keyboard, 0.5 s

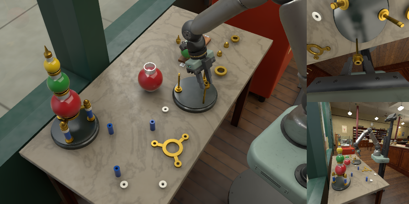R 179 937 869, 27 91 -30, 74 0 67, 31. Base. Camera 1085, -2 77 64, 100 3 0

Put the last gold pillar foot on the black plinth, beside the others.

> a1 f69 x30
